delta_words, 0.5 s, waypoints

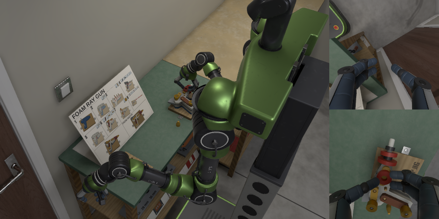R 154 1202 1278, -3 100 -1, 98 3 -22, 18, tips 0 -17 129, 12 19 131, -12 18 130. L -248 1145 593, -25 97 3, -89 -22 -39, 30, tips 0 24 146, 12 -24 146, -12 -23 146. Base. Camera 1281, 2 73 68, 100 -3 0

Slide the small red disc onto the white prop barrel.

R down 1 tipaway 0 open 4t500497500i500503500m500502500 L right 0 open 1t500500500i500499500m500500500 B500500500
